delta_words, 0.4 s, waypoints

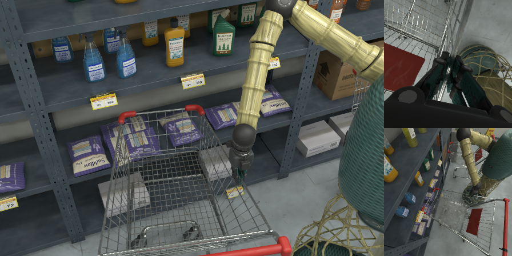R 195 1298 1084, -1 100 0, 96 1 29, 8. Camera 1677, 1 69 72, 100 -1 0

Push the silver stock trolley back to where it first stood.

R left 117 up 1 near 33 tipaway 1 ccw 1 close 8
